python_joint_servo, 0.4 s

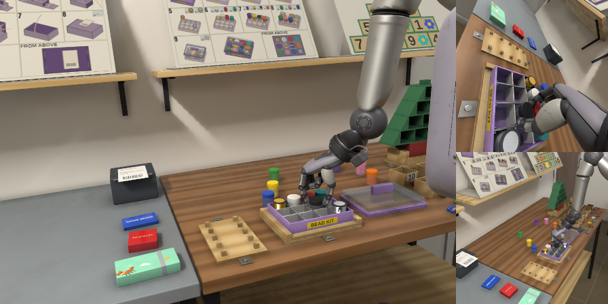R joints 134 6 6 130 -22 30 -11, 424 -82 51, 2 1 -100, 86 50 2, 16, tips 12 19 104, 13 58 105, 6 38 54, -8 35 48. Torso joints 765. Base. Camera -98 452 367, 83 -50 -26, -53 -84 -7
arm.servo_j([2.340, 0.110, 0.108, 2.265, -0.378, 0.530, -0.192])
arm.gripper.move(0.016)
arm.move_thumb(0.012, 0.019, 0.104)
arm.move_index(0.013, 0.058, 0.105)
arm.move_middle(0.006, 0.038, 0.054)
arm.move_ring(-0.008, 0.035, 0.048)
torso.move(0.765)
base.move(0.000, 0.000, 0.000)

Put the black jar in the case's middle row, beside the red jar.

arm.servo_j([2.336, 0.110, 0.107, 2.266, -0.378, 0.536, -0.193])
arm.gripper.move(0.022)
arm.move_thumb(0.012, 0.016, 0.104)
arm.move_index(0.013, 0.063, 0.105)
arm.move_middle(0.006, 0.038, 0.055)
